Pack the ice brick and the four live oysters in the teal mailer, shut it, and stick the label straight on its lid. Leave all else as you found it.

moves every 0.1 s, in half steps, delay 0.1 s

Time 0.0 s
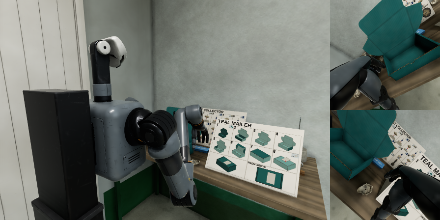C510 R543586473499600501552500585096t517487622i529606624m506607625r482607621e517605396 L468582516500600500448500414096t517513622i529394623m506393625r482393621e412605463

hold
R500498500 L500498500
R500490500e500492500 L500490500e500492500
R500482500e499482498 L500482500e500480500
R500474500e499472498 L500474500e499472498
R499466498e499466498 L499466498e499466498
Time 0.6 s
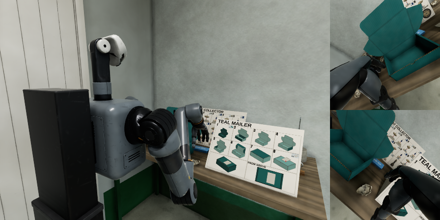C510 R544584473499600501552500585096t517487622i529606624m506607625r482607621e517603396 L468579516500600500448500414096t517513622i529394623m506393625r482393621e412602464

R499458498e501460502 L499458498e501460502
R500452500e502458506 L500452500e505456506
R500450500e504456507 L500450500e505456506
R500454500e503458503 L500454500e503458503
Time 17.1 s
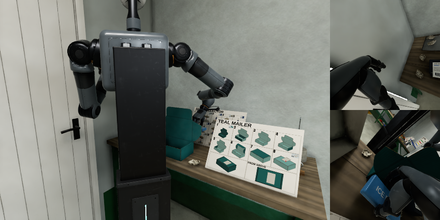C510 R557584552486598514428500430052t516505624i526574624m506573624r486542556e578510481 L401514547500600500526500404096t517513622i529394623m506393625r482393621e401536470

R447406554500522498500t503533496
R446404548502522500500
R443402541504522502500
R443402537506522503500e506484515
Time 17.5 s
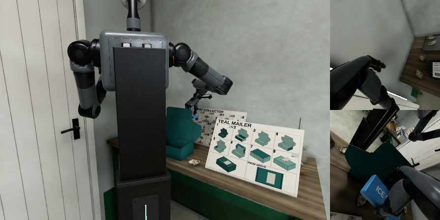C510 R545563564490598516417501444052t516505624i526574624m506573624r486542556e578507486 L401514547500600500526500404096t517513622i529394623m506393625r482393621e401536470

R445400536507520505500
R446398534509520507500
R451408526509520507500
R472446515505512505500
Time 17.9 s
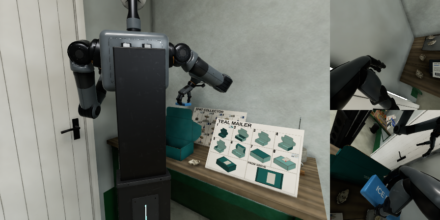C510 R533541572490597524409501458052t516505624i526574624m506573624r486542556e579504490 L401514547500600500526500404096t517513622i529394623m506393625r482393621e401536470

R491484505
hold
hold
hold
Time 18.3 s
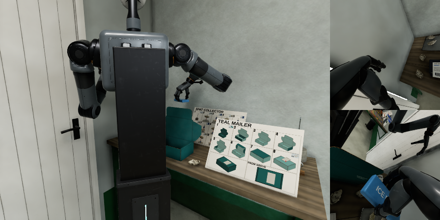C510 R531537574490596525408500461052t516505624i526574624m506573624r486542556e579504491 L401514547500600500526500404096t517513622i529394623m506393625r482393621e401536470

B500500498
B500500493
B500500487
B500500482
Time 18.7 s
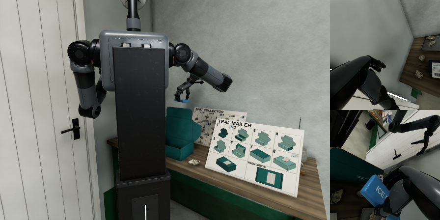C510 R532537573490596525408500462052t516505624i526574624m506573624r486542556e579504490 L402514548500600500525500403096t517513622i529394623m506393625r482393621e401536471

B500500477
R504498498 B500500473
R502498498 L502500500 B500500468
B500500464
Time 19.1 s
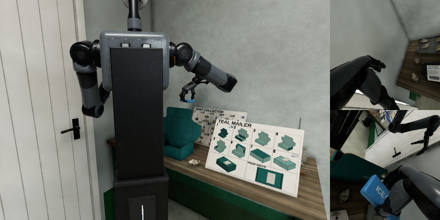C510 R542537568492596526405500469052t516505624i526574624m506573624r486542556e583504483 L411514552500600500518500402096t517513622i529394623m506393625r482393621e403536475

B500500460
R500498498 B500500457
Rt504533496 B500500452
B500500448
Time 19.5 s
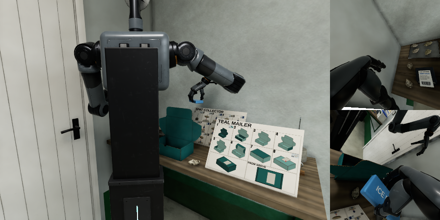C510 R558537557495596527402500481052t516505624i526574624m506573624r486542556e587504468 L426514559500600500505500400096t517513622i529394623m506393625r482393621e408536483

R502500498 B500500444
B500500441
B500500437
B500500434
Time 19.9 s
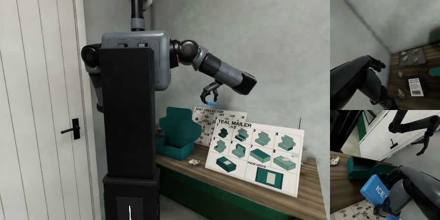C510 R577537540500596527400500499052t518505624i526574624m506573624r486542556e590504448 L447514565500600500488500401096t517513622i529394623m506393625r482393621e416536492

B500500431
R499498498 L502498499 B500500428
B500500425
B500500423
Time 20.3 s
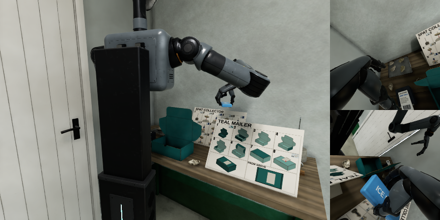C510 R596537514506596527402500520052t518505624i526574624m506573624r486542556e589504422 L475514567500600500467500406096t517513622i529394623m506393625r482393621e428536503

L499500498 B500500421
R499498498t501533496 B500500420
B500500418
B500500416
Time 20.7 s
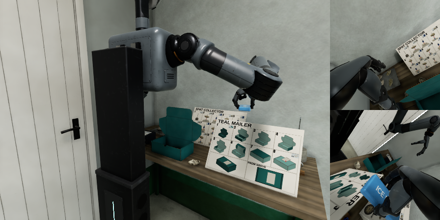C510 R610537481512596525410500543052t517505624i526574624m506573624r486542556e581504394 L505514561500600500445500416096t517513622i529394623m506393625r482393621e445536510

B500500415
B500500415
R498498499 B500500414
B500500414
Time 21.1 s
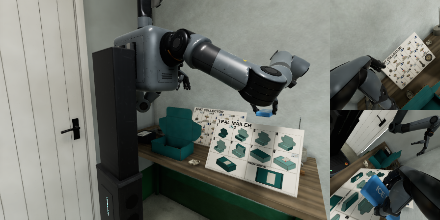C510 R616537443518596521424500565052t517505624i526574624m506573624r486542556e566504367 L535514548500600500425500433096t517513622i529394623m506393625r482393621e463536514

B500500414
B500500414
B500500415
B500500416
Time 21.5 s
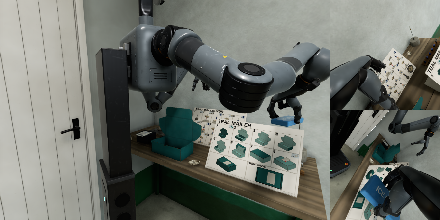C510 R612537405523596515444500583052t517505624i526574624m506573624r486542556e543504344 L561514527500600500411500455096t517513622i529394623m506393625r482393621e483536513

B500500417
B500500419
B500500421
B500500423
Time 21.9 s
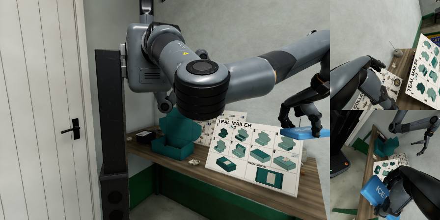C510 R596537366526596509469500595052t517505624i526574624m506573624r486542556e510504326 L582514498500600500402500482096t517513622i529394623m506393625r482393621e505536505

B500500425
B500500427
B500500430
B500500433
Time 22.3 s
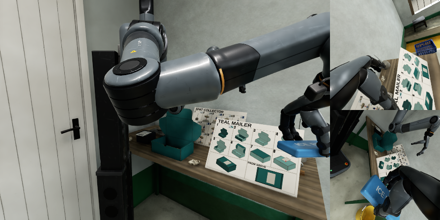C510 R579537343527596503488500599052t517505624i526574624m506573624r486542556e489504321 L591514474500600500400500502096t517513622i529394623m506393625r482393621e516536498

R500498502 L498500502 B500500437
B500500440
B500500444
B500500448
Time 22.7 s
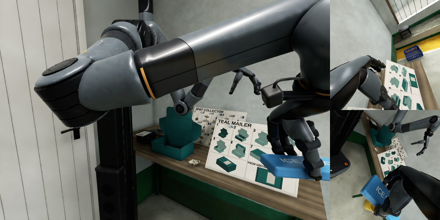C510 R558537323527596498508500600052t517505624i526574624m506573624r486542556e465504319 L595514450500600500402500521096t517513622i529394623m506393625r482393621e526536488

B500500452
B500500456
B500500460
R501498502 L499500503 B500500464
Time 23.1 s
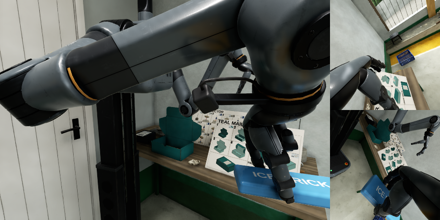C510 R540537312527596494522500598052t517505624i526574624m506573624r486542556e447504321 L595514432500600500406500535096t517513622i529394623m506393625r482393621e533536479

B500500468
B500500473
R501498502 B500500478
B500500483
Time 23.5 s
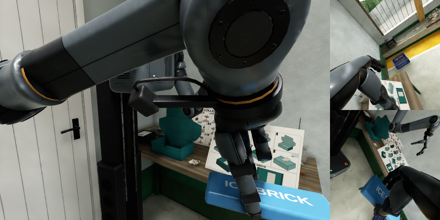C510 R528537305526596491531500595052t517505624i526574624m506573624r486542556e435504324 L594514420500600500410500544096t517513622i529394623m506393625r482393621e536536472

R502498503 L501500504 B500500487
B500500492
L501500502
B494500497
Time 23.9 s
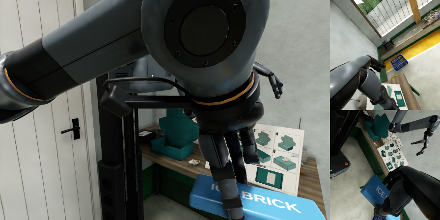C510 R524537304526596490534500594052t517505624i526574624m506573624r486542556e430504325 L593514416500600500412500547096t517513622i529394623m506393625r482393621e537536469

B484500494
B472500488
B461500483
B451501479
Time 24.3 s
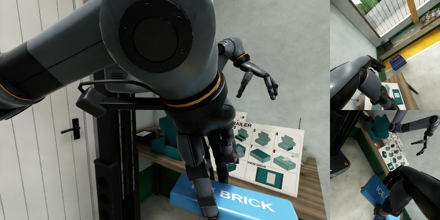C510 R514538306525596490536500593052t517505624i526574624m506573624r486542556e423504329 L586515417500600500413500549096t517513622i529394623m506393625r482393621e532536471

R487494505 B444501476
B439501474
B437502474
B438502473
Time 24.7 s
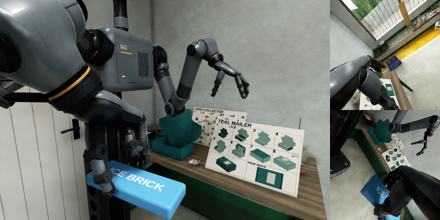C510 R480537316525596488543500590052t517505624i526574624m506573624r486542556e394504344 L560514422500600500417500555096t517513622i529394623m506393625r482393621e513536479

B441501476
B445501480
L503500500 B452501481
B462501483
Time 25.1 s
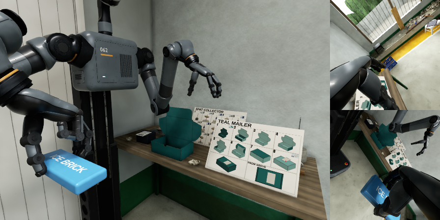C510 R448537329524596486550500587052t517505624i526574624m506573624r486542556e364504364 L536513428501600500421501561096t517513622i529394623m506393625r482393621e493536489

B473500489
R510502495 B485500496
B496500501
B501500508
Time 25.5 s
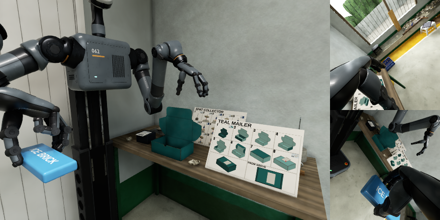C510 R436536335524596485553500585052t517505624i526574624m506573624r486542556e350504374 L526513431501600499423501564096t517513622i529394623m506393625r482393621e484536494

L508504497 B502500517
B502500528
R499496504 B503500536
Rt501533496i499486497 L497498508 B503500544
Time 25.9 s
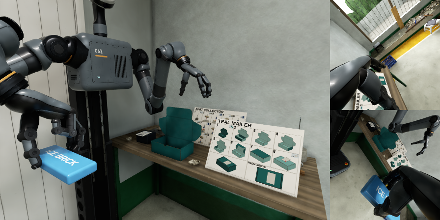C510 R447537335524596487547500588052t517505624i526574624m506573624r486542556e355504371 L531514437500600500419500559096t517513622i529394623m506393625r482393621e483536497

R503498503 B503500551
B504500558
B505500564
B505500569
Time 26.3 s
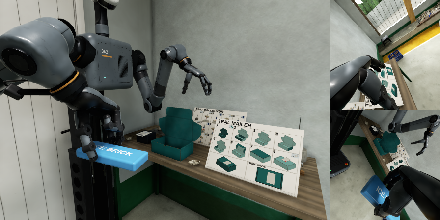C510 R471537342526596491532500595052t516505624i526574624m506573624r486542556e374504363 L537514457500600500411500545096t517513622i529394623m506393625r482393621e481536507

R502498503 L501500504 B505500574
B505501578
B506501580
B506501580
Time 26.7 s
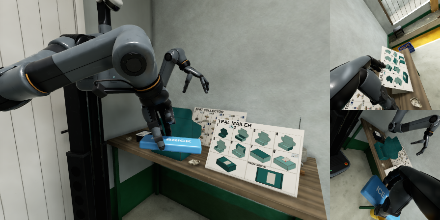C510 R503537359527596497510500600052t516505624i526574624m506573624r486542556e403504356 L541514485500600500403500523096t517513622i529394623m506393625r482393621e475536520

B505501580
B505501580
B506501577
B505501573
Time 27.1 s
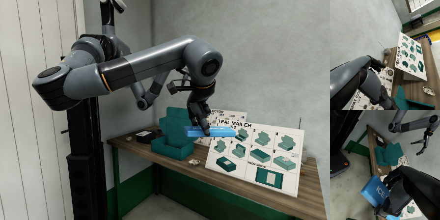C510 R531537383527596504485500599052t516505624i526574624m506573624r486542556e435504356 L538514515500600500400500499096t517513622i529394623m506393625r482393621e465536534

B505501569
B504501564
R498498498 B504500558
L498498498 B504500551
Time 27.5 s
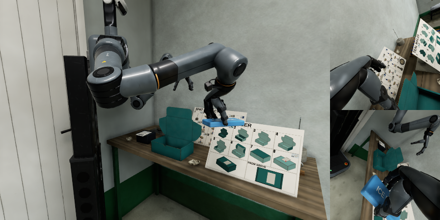C510 R550537409526596509465500594052t516505624i526574624m506573624r486542556e463504363 L529514540500600500402500478096t517513622i529394623m506393625r482393621e454536543

B503500543
B502500535
R496498497 L500500498 B502500526
B501500517
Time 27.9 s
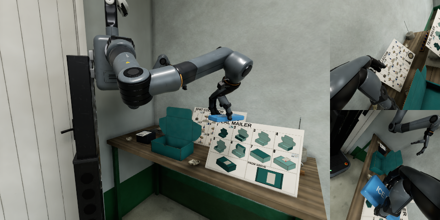C510 R559537427524596513453500589052t516505624i526574624m506573624r486542556e479504371 L522514554500600500406500466096t517513622i529394623m506393625r482393621e446536547

R499498496 L501498496 B500500508
L499498496
hold
hold
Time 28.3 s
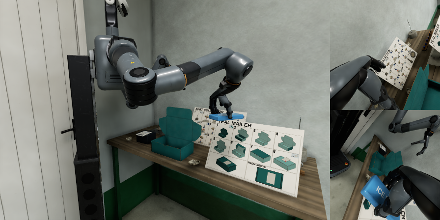C510 R560537429524596513451500587052t516505624i526574624m506573624r486542556e483504373 L520514555500600500407500464096t517513622i529394623m506393625r482393621e444536548

hold
hold
R500500502t503533496m500482494 L500502502
R498512500e500512500 L500512500e500512500
